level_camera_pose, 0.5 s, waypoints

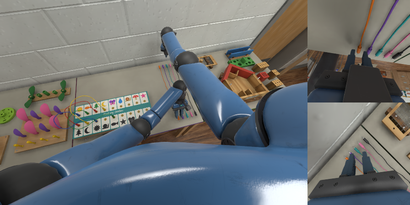R 117 635 740, 17 94 28, 92 -5 -38, 23. L 169 732 278, 11 90 -42, 97 0 25, 23. Base. Camera 769, 0 89 46, 100 0 0
R529659435517594528592495462023 L542683319511590458597500525023 B500500500

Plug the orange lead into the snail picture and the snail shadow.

L542688320512587452597500525000
